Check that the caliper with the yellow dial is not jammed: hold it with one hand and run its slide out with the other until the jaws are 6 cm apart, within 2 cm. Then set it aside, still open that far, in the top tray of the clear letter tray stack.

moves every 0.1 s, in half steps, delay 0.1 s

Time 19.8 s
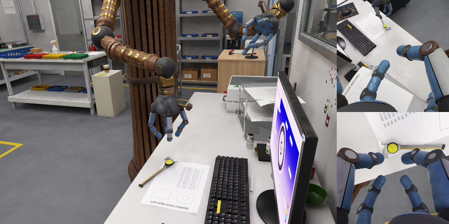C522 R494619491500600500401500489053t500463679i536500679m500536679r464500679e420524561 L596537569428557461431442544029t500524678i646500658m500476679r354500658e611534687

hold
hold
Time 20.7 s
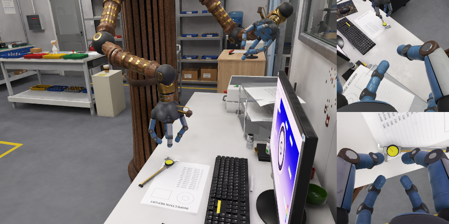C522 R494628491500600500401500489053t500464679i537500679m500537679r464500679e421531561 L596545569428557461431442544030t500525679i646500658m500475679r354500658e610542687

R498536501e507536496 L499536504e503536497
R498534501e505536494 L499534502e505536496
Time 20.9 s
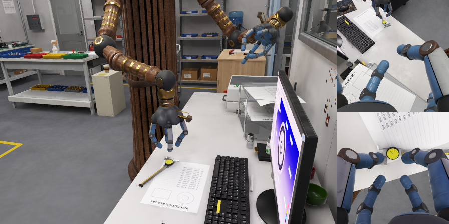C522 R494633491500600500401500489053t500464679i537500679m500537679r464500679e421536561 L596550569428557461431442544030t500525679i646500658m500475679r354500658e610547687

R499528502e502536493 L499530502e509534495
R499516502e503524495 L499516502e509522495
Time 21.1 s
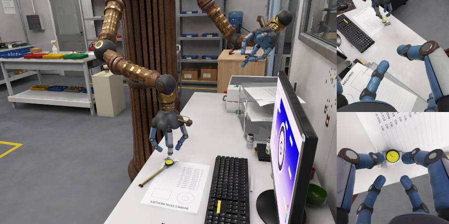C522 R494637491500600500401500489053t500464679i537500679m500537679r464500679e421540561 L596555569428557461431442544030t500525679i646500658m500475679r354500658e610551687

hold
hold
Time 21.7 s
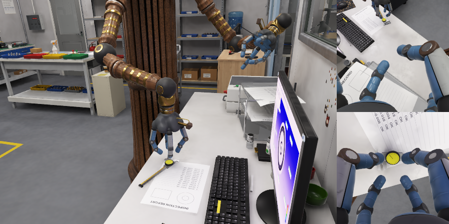C522 R494639491500600500401500489053t500464679i537500679m500537679r464500679e420544561 L596557569428557461431442544030t500525679i646500658m500475679r354500658e611554687

R496526501
R496540501
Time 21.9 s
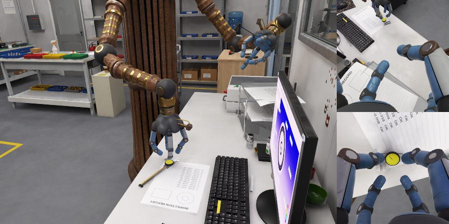C522 R494641491500600500401500489053t500464679i537500679m500537679r464500679e421544561 L596557569428557461431442544030t500525679i646500658m500475679r354500658e611554687

R496548501
R499546502
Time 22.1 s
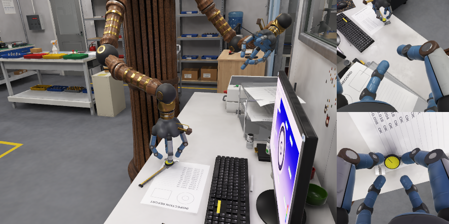C522 R494648491500600500401500489053t500464679i537500679m500537679r464500679e424545562 L596557569428557461431442544030t500525679i646500658m500475679r354500658e611554687

R499536502
R499522502
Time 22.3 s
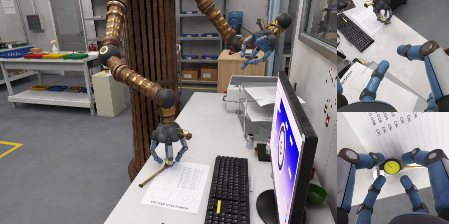C522 R494652491500600500401500489053t500464679i537500679m500537679r464500679e426546562 L596557569428557461431442544030t500525679i646500658m500475679r354500658e611554687

R499512502e510496493
R499504502
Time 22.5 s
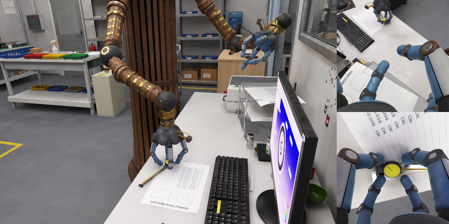C522 R494654491500600500401500489053t500464679i537500679m500537679r464500678e427546562 L596557569428557461431442544030t500525679i646500658m500475679r354500658e611554687

hold
hold
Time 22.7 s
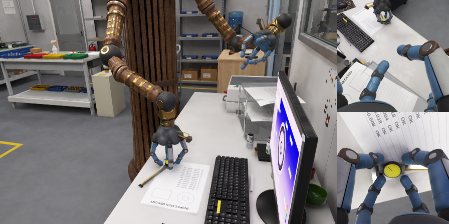C522 R494654491500600500401500489053t500464679i537500679m500537679r464500678e427546562 L596557569428557461431442544030t500525679i646500658m500475679r354500658e611554687

Rt500503500i497500500m500497500r501500501
Rt500505500i495500500m500495500r504500501
Rt500505500i495500500m500495500
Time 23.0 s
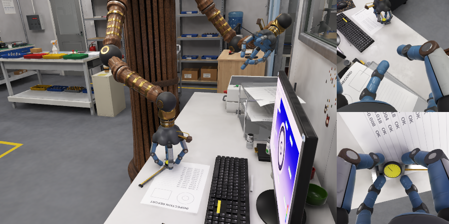C522 R494654491500600500401500489051t500465679i536500679m500536679r465500678e427546562 L596557569428557461431442544030t500525679i646500658m500475679r354500658e611554687

Rt500505500i495500500m500495500r504500500
Rt500505500i495500500m500495500r505500500
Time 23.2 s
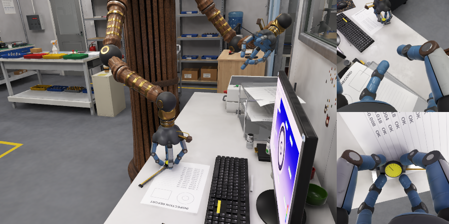C522 R494654491500600500401500489044t500468679i532500679m500532679r468500679e427546562 L596557569428557461431442544030t500525679i646500658m500475679r354500658e611554687

Rt500505500i495500500m500495500
Rt500505500i499500500m500495500r504500501
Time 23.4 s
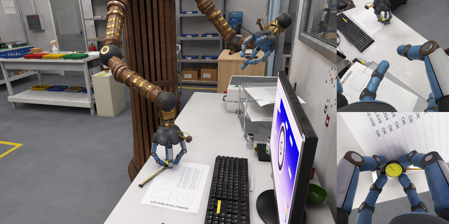C522 R494654491500600500401500489037t500472679i530500679m500530679r471500678e427546562 L596557569428557461431442544030t500525679i646500658m500475679r354500658e611554687

Rt500501500m500500499r504500501
Rm500500499r504500500
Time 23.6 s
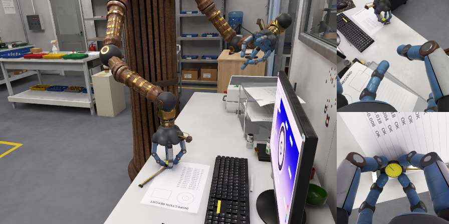C522 R494654491500600500401500489036t500473680i530500680m500529680r472500679e427546562 L596557569428557461431442544030t500525679i646500658m500475679r354500658e611554687

Rt500502499i498500499m500497499r500499500
Rt500513494i483500492m500482492r513499493
Rt500523488i469500482m500468483r527499484
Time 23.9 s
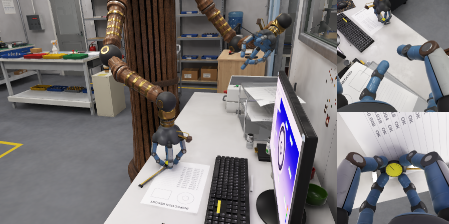C522 R494654491500600500401500489037t500473680i531500680m500530679r474501679e427546562 L596557569428557461431442544030t500525679i646500658m500475679r354500658e611554687

Rt500529482i460500474m500459473r537500475
Rt500528483m500460474r536500477
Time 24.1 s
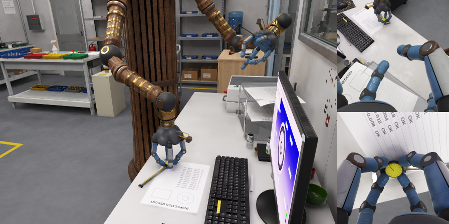C522 R494654491500600500401500489032t500475679i528500678m500528679r475500677e427546562 L596557569428557461431442544030t500525679i646500658m500475679r354500658e611554687

Rr535500477
R499492502i462500476
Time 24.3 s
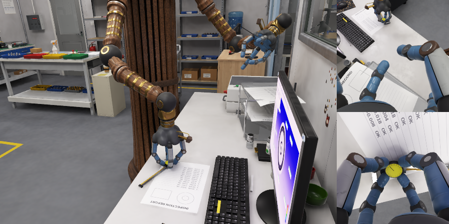C522 R494654491500600500401500489032t500475678i528500678m500528679r475500677e427546562 L596557569428557461431442544030t500525679i646500658m500475679r354500658e611554687

R499480502
R501458504
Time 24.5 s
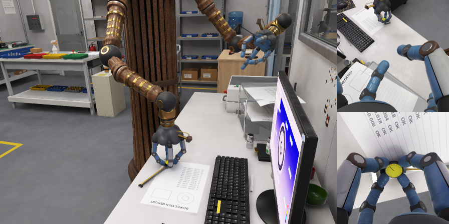C522 R494653491500600500401500489032t500475678i528500678m500528679r475500677e426546562 L596557569428557461431442544030t500525679i646500658m500475679r354500658e611554687

R504438505500498500500
R511418509500494500500e481482487
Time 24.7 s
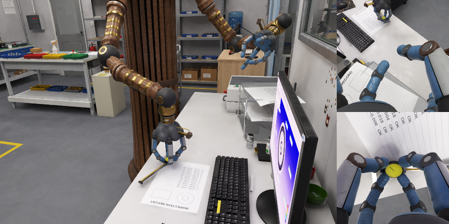C522 R494648491500600500401500489032t500475678i528501678m499528679r475500677e424546562 L596557569428557461431442544030t500525679i646500658m500475679r354500658e611554687

R516408512500488500500e482476480
R521414515500470500500e486472475
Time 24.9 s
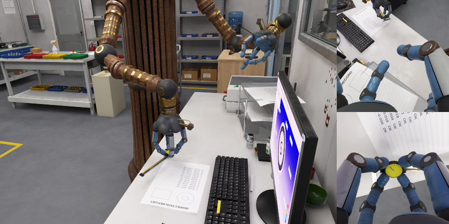C522 R496638492500600499401500486032t500475678i528501678m499528679r475500677e421545562 L596557569428557461431442544030t500525679i646500658m500475679r354500658e611554687

R522426517502452501500
R521436515501444502500
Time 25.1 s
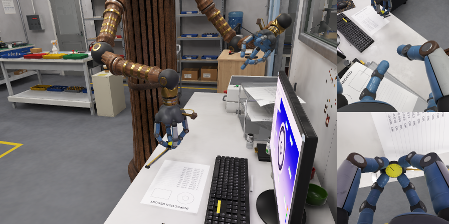C522 R498629494500600499404500472032t500475678i528501678m499528679r475500677e418542560 L596557569428557461431442544030t500525679i646500658m500475679r354500658e611554687

R523442514500442500500
R521446515502442499500e503462468
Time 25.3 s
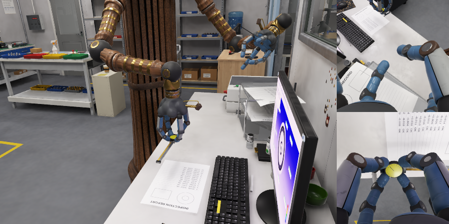C522 R501621495500600499416500446032t500476678i528501678m499528679r475500677e416538556 L596557569428557461431442544030t500525679i646500658m500475679r354500658e611554687

R522446517502444501500i462499476m502460474e504458465
R524446518500444500500e507462469 L497500503
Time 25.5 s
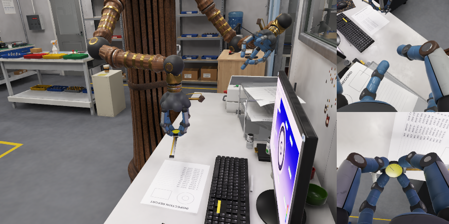C522 R504616497500600500429500429032t500475678i528501678m500528679r475500677e416533553 L596557569428557461431442544030t500525679i646500658m500475679r354500658e611554687

R527448519500444500500e510466472 L494500502
R526448517500444500500e512464471 L494502500
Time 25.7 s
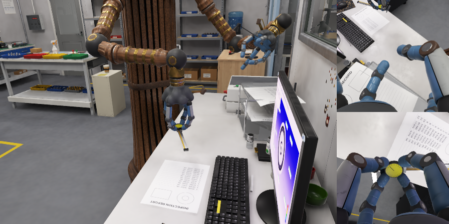C522 R506611498500600499442499418032t500475678i528500678m500527679r476501677e415531551 L596557569428557461431442544030t500525679i646500658m500475679r354500658e610554687

R528450519502444499500e515464473 L491504497
R528452519502444499500e517464474 L489506497
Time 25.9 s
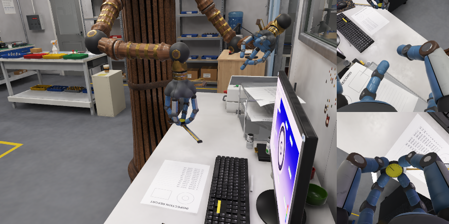C522 R509606500500600499462499408032t500475678i528500678m500527679r476501677e416528549 L595557568428557461431442544030t500525679i646500658m500475679r354500658e610555687

R529454521500444500500e519464473 L489506497
R529454521500444500500e520464475 L491506497
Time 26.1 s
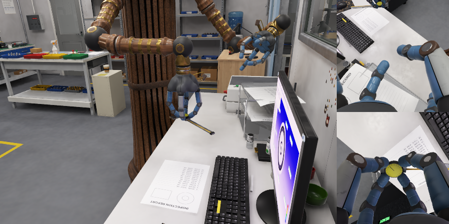C522 R513601502500600500483500401032t500475678i528500678m500527679r476501677e417524546 L594558568428557461431442544030t500525679i646500658m500475679r354500658e610555686

R532454522500444500500e522464477 L489506497
R531456520500446500500e525464478 L489506497
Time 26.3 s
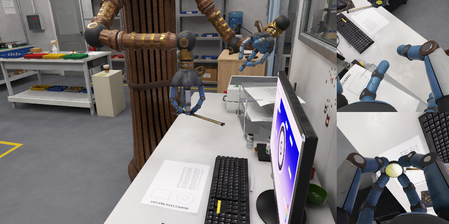C522 R517595505500600500511500401032t500475678i528500678m500527679r476501677e419517542 L593559567428557461431442544030t500525679i646500658m500475679r354500658e609556686

R532458522500446500500e527468479 L489506497
R530462523496446501500e525466480 L491504497
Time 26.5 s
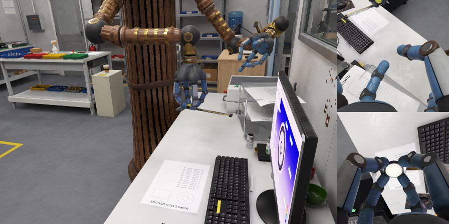C522 R520591507500600499527500404032t500475678i528500678m500527679r476501677e420515541 L592560566428557461431442544030t500525679i646500658m500475679r354500658e608556686

R530464523488446503500e525464480 L491504497
R530466523480450504500e522466483 L489506497
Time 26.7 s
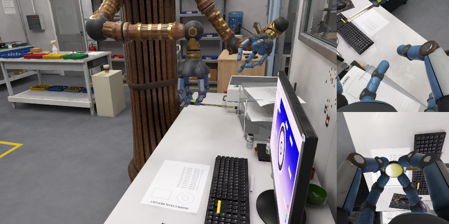C522 R524587509499600497547498412032t500475678i528500678m500527679r476501677e422512539 L591561566428557461431442544030t500525679i646500658m500475679r354500658e608556685

R528470523474452504500e514468485 L489506497
R526472524469454501500e507470488 L489504497
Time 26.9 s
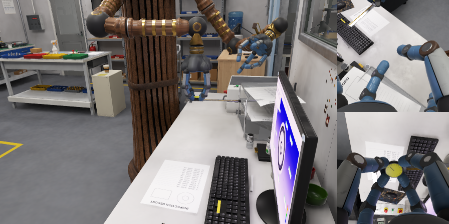C522 R528583511499599485567489426032t500475678i528500678m500527679r476501677e425506536 L590562565428557461431442544030t500525679i646500658m500475679r354500658e607557685

R526474524468454497500e499474490 L489506497499500498500
R523476522469454495500e489478493 L489506497
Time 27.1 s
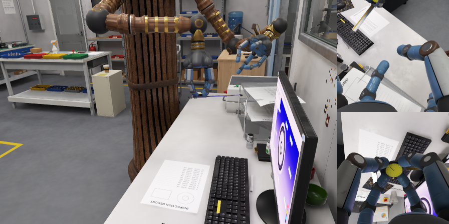C522 R531581514503596472579481442032t500475678i528500678m501527679r476501677e425503535 L589563564428557461431443544030t500525679i646500658m500475679r354500658e607557685

R521478521471454492500e484482496 L487506498
R521480521471454488500e473484500 L489506497
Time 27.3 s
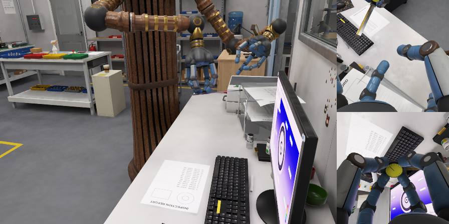C522 R533579515509593465585474455032t500475678i528500678m501527679r476501677e424501534 L588563564428557461431443544030t500525679i646500658m500475679r354500658e606557685

R521482521471454486500 L489506497
R518484520472454483500 L489504497
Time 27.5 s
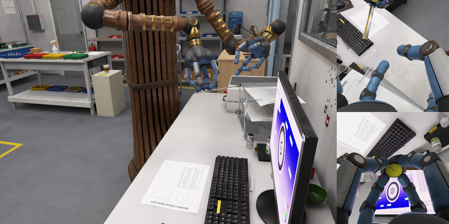C522 R536576517520588457591467474032t500475678i528500678m501527679r476501677e421499534 L587564563428557461431443544030t500525679i646500658m500475679r354500658e606558685

R520486519475454480500 L488504495
R520488517477454478500i461501475m499460474r534499478e441502513 L488506495
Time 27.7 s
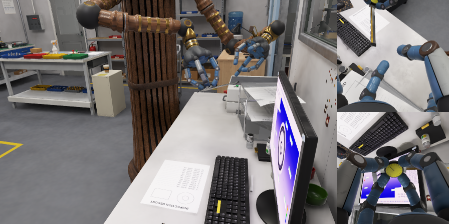C522 R540574519537580453591458500032t500475678i528500678m501527679r476501677e413499535 L586565563428557461431443544030t500525679i646500658m500475679r354500658e605558684

R518490518478456475500 L489506497
R517492516479462473500 L491504498
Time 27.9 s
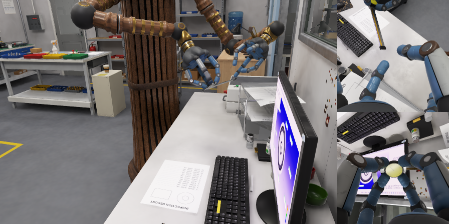C522 R543574520548574453587453515032t500475678i528500678m501527679r476501677e410499536 L585566562428557461431443544030t500525679i646500658m500475679r354500658e605558684

R519494515482470474500 L491504498
R517498516487480479500 L494502500
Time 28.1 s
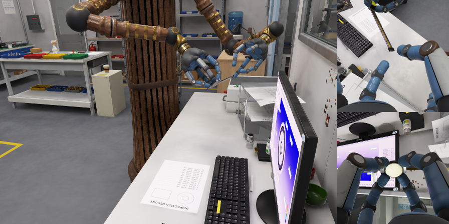C522 R546572523564563456577445533032t500475678i528500678m500527679r476501677e401504540 L584567562428558461431443544030t500525679i646500658m500475679r354500658e604559684

R514498513492490486500 L496500501
R509498508
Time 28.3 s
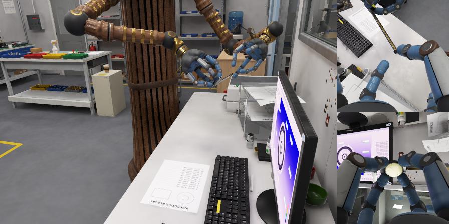C522 R548572524569558456572443538032t500475678i528500678m500527679r476501677e399508543 L583567561428558461431443544030t500525679i646500658m500475679r354500658e604559683

hold
hold
